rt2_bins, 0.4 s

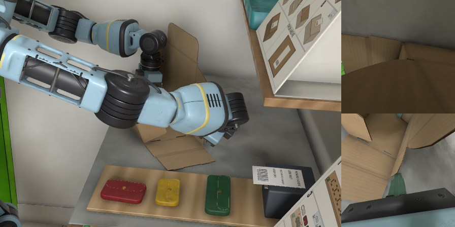R 634 -190 46, 9 72 -69, 71 44 55, 0. L 552 119 16, -9 0 -100, 0 -100 0, 2. Base. Camera 79 -1292 694, 33 84 -43, 94 -35 4

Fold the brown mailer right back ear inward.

0 94 137 127 111 82 155 255 128 128 128 128 128 128 255 128 128 128
